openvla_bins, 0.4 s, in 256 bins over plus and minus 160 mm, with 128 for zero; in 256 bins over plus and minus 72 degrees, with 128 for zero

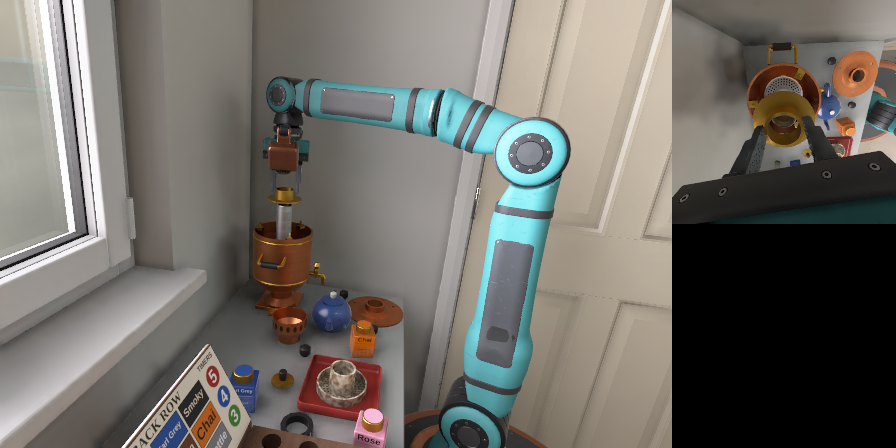R -130 -93 1016, -8 95 30, 100 6 5, 49. Camera 558, 8 -95 -30

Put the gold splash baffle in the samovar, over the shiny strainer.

128 130 129 128 128 128 90
